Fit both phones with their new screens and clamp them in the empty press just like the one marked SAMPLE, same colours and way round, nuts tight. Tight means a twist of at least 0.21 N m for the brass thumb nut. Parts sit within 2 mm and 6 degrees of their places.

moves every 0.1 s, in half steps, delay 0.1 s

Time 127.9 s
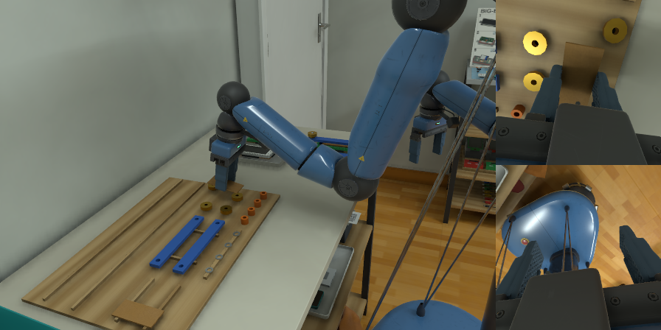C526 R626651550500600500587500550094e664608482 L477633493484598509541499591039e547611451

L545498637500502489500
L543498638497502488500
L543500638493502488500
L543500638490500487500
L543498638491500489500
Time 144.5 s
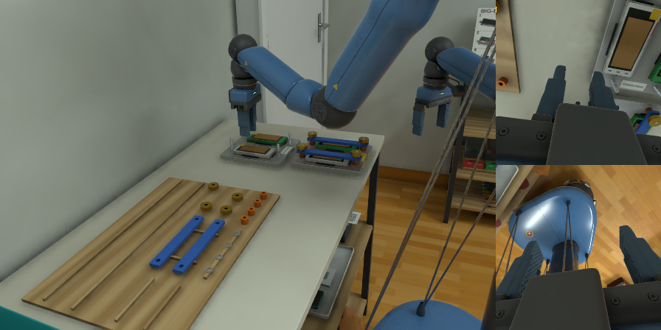C526 R626629550500600500587500550094e664585482 L491616530499600501542499591031e540579474

L481500374509500511500
L481500374506498510500
L480502376501498508500
L480508376498498505500
L479520375494498500500
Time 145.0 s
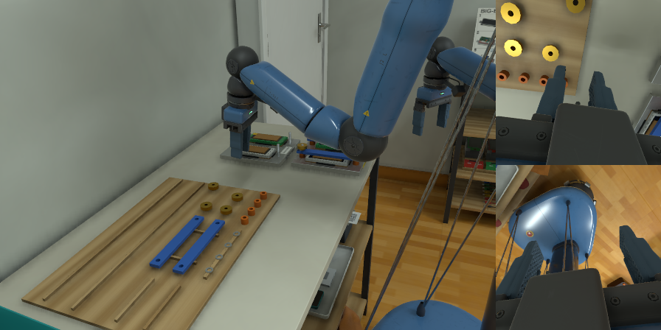C526 R626629550500600500587500550094e664585482 L486616496490599508542497591031e551589451

L479530375491498495500
L479538375491498489500
L481546374490500487500
L479548375494500490500
L481548378495498493500
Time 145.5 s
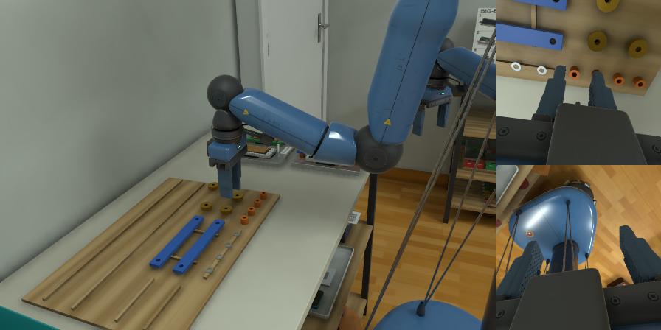C526 R626629550500600500587500550094e664585482 L480626462498600501541499591031e555591442

L484542392
L486534413
L491522445
L494510474
L496504491
